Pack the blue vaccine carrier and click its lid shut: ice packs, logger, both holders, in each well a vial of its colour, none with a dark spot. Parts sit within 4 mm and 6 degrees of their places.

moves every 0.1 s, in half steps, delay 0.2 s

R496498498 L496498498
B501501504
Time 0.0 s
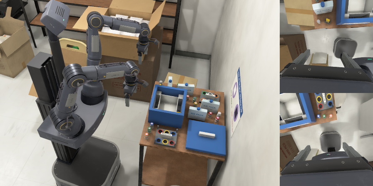C546 R492793521500600500466500406110e426713483 L511793618500600500466500406110e436712606

B503504514
B505508528
B508513542
B510517554
B512520564
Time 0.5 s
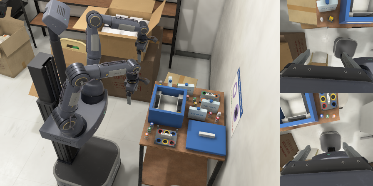C546 R493792525500600500470500405110e429713485 L509793622500600500470500405110e435712608

B513522571
B514523577
B514523578
B514523577
B513522572
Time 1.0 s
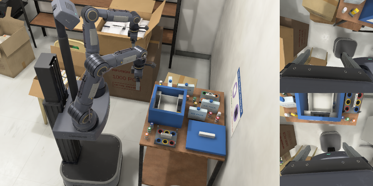C546 R503793559500600499495499400110e449713502 L493793657500600500495500400110e426712623

R499500499 L499498499 B511520564
B510516554
B508512542
B505508527
B503504514
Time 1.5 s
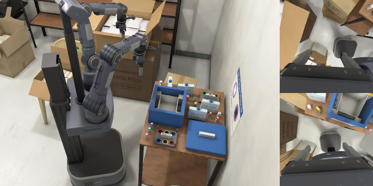C546 R504793591500600499519499402110e465713524 L471793684500600500518500402110e414712635

B503502509
B506502516
B511505531
B516507546
B519509557
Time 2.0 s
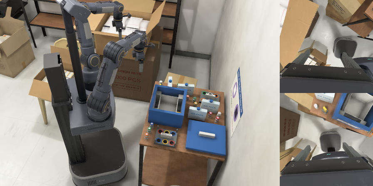C546 R503793597500600500524500403110e469713530 L465793689500600500524500403110e410712638

B522511567
B525512574
R499498499 B526512577
B525512576
B524512574
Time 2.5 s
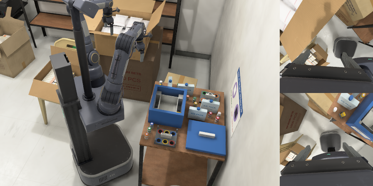C546 R501793626500600499547500411110e483713550 L443793706500600500546500411110e402712643

B523512570
B521510561
B516507547
B512505535
B507503521
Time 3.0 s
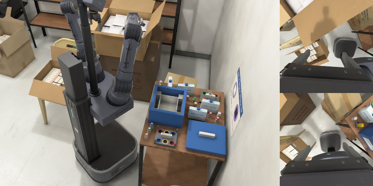C546 R492793654500600499567499426110e493713576 L416793717500600500566500425110e392712645

hold
hold
hold
hold
hold
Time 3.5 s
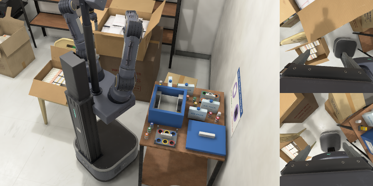C546 R489792659500600500570499429110e495713583 L410793718500600500570500429110e389712645

R516504479500498500460
R534508460500496500460
R557512438500492500460
R571516426500490500460
R579518418500490500460
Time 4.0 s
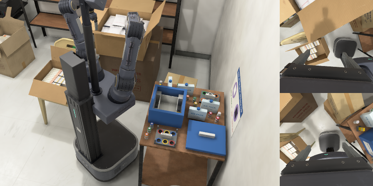C546 R494794654500600499572500430100e496713580 L410793718500600500570500429110e389712646

R579520418500490500460
R582520415500490500470
R579520415500490500500
R581518417501490499500
R581520417501488499500
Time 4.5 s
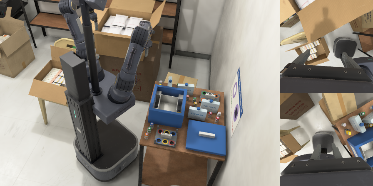C546 R514799633500600500578500437035e503711563 L410793718500600500570500429110e389712646

R581520414500488500500
R581520414499490499500
R579518418499490499500
R581520417499490499500
R582520415500490500500
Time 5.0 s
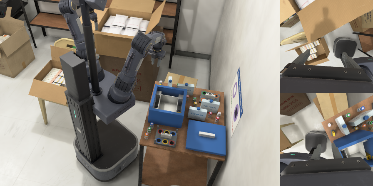C546 R535804612500600500584500445035e505712548 L410793718500600500570500429110e389712646

R581520417500490500500
R581520417499488499500
R582520415500488497500
R581520417501488499500
R582520415500490500500
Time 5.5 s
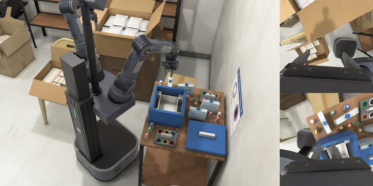C546 R554809592500600500588500453035e506713544 L410793718500600500570500429110e389712646

R579520418499490499500
R579520418499490499500
R579518418499488499500
R579518418499488499500
R582520415500488497500
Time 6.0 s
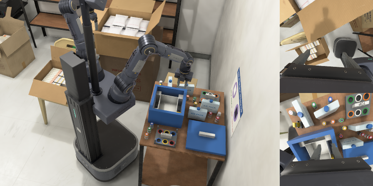C546 R578815569499600500593501462035e513715548 L410793718500600500570500429110e389712646

R581522417501490499500
R575524422500490500500
R566530430499490499500
R550538448e551538505
R532542464500496497500e541534506
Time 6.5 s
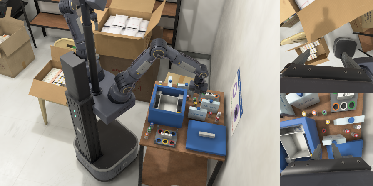C546 R598822548499600500596501472035e529723551 L410793718500600500570500429110e389712646

R513534485
R502524496
R497510500500500500500
hold
hold
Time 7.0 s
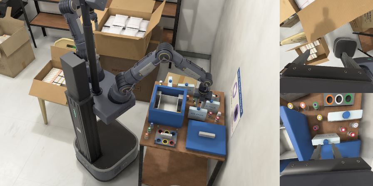C546 R604830542500600500597500474035e538730552 L410793718500600500570500429110e389713646

hold
hold
hold
R497498500
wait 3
R499516501
R497534503500498500500
R497544503
R499538499
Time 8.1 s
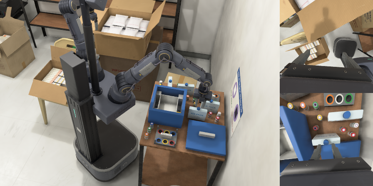C546 R604831542500600500597500474035e538731552 L410793718500600500570500429110e389713646

R499522499
hold
hold
R499498499500500500476
R499496499
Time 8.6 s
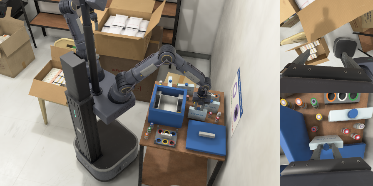C546 R604839542500600500597500475035e542734552 L410793718500600500570500429110e389713646

hold
hold
hold
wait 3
R497474500
R497448500
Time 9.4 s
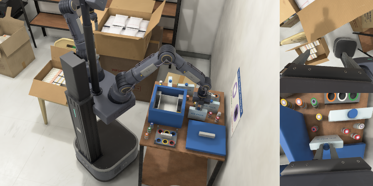C546 R604839542500600500597500475021e542734552 L410793718500600500570500429110e389713646

R499416499
R497396500
R494384500
R492380500
R487388498
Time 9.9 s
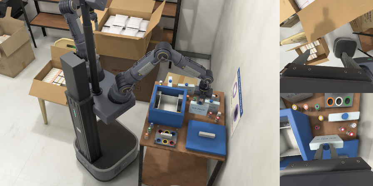C546 R604822542500600500597500475021e535728551 L410793717500600500570500429110e389713645

R482400498
R458424496
R430448489500498500500
R404464485
R392468483500498500500
